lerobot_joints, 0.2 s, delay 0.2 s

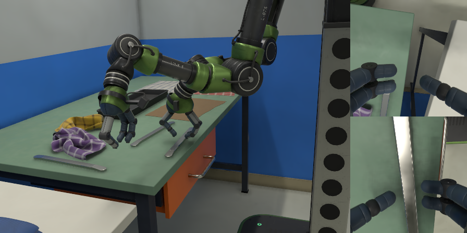R joints -67 24 69 -37 -76 -112, 357 273 817, 0 0 -100, -100 -5 0, 31, tips 0 -25 129, 12 23 131, -12 23 131. L joints 42 10 103 -29 -85 -135, 401 582 900, 0 0 -100, -4 100 0, 28, tips 0 22 128, 12 -23 130, -12 -23 130. Torso joints 648. Base. Camera -39 1265 1204, 37 -89 -28, -93 -37 -5
{"right_j1.pos": -67.3, "right_j2.pos": 23.6, "right_j3.pos": 69.3, "right_j4.pos": -36.8, "right_j5.pos": -75.8, "right_j6.pos": -111.8, "right_grip.pos": 25, "right_thumb_x.pos": 0.0, "right_thumb_y.pos": -24.7, "right_thumb_z.pos": 129.4, "right_index_x.pos": 11.5, "right_index_y.pos": 23.5, "right_index_z.pos": 130.8, "right_middle_x.pos": -11.5, "right_middle_y.pos": 23.5, "right_middle_z.pos": 130.8, "left_j1.pos": 42.0, "left_j2.pos": 9.9, "left_j3.pos": 102.9, "left_j4.pos": -29.4, "left_j5.pos": -85.2, "left_j6.pos": -134.8, "left_grip.pos": 22, "left_thumb_x.pos": 0.0, "left_thumb_y.pos": 22.2, "left_thumb_z.pos": 127.8, "left_index_x.pos": 11.5, "left_index_y.pos": -22.6, "left_index_z.pos": 129.7, "left_middle_x.pos": -11.5, "left_middle_y.pos": -22.6, "left_middle_z.pos": 129.7, "t1.pos": 648.2, "forward.pos": 0.0, "left.pos": 0.0, "turn_left.pos": 0.0}

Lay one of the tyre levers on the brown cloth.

{"right_j1.pos": -67.3, "right_j2.pos": 23.6, "right_j3.pos": 68.9, "right_j4.pos": -36.9, "right_j5.pos": -75.4, "right_j6.pos": -111.5, "right_grip.pos": 25, "right_thumb_x.pos": 0.0, "right_thumb_y.pos": -24.4, "right_thumb_z.pos": 129.5, "right_index_x.pos": 11.5, "right_index_y.pos": 23.7, "right_index_z.pos": 130.1, "right_middle_x.pos": -11.5, "right_middle_y.pos": 23.7, "right_middle_z.pos": 130.1, "left_j1.pos": 42.0, "left_j2.pos": 9.9, "left_j3.pos": 102.9, "left_j4.pos": -29.5, "left_j5.pos": -85.2, "left_j6.pos": -134.8, "left_grip.pos": 25, "left_thumb_x.pos": 0.0, "left_thumb_y.pos": 24.7, "left_thumb_z.pos": 129.2, "left_index_x.pos": 11.5, "left_index_y.pos": -24.0, "left_index_z.pos": 130.7, "left_middle_x.pos": -11.5, "left_middle_y.pos": -24.0, "left_middle_z.pos": 130.7, "t1.pos": 648.2, "forward.pos": -0.1, "left.pos": 0.0, "turn_left.pos": 0.0}
